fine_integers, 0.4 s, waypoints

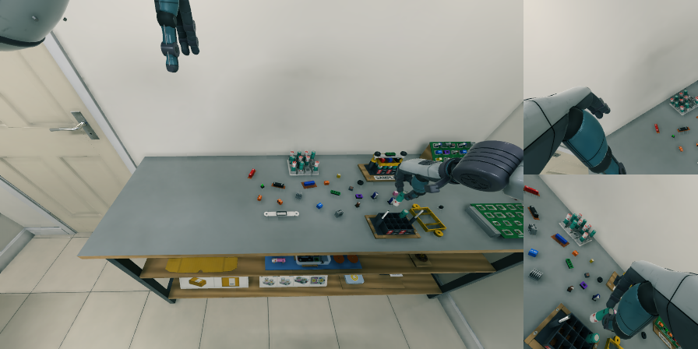R 593 -493 162, 3 -22 -98, 99 12 0, 3, tips 22 41 153, 25 74 154, 9 56 79. L 655 159 553, 0 0 -100, -100 0 0, 119, tips 21 14 152, 30 -130 154, 6 -130 154. Base. Camera 188 -2 646, 72 -1 -70, -2 -100 0
59325,-49340,16158,19645,22262,-2138,317,2173,4124,15253,2474,7392,15431,853,5570,7871,65539,15903,55260,-22210,22209,46,11900,2150,1364,15191,2991,-12958,15360,582,-13010,15449,0,0,0

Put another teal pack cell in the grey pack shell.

53704,-53363,15421,21011,21195,-2213,0,2350,5514,14784,2664,5995,14961,853,5571,7860,65519,15903,55282,-22203,22199,53,11900,2150,1364,15191,2991,-12958,15360,582,-13009,15449,-2,0,2
